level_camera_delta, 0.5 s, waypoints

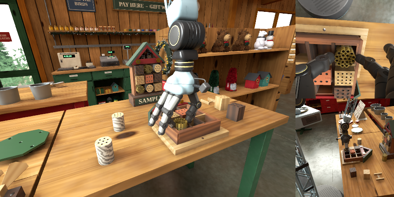R 109 240 439, -3 100 -3, -92 -3 -40, 46, tips 0 -35 176, 30 95 176, 0 34 178, -30 102 174. Base. Camera 325, -2 33 94, 100 5 0

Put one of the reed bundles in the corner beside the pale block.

R506471503500500500516t500490500i500515492m500509500r500510493
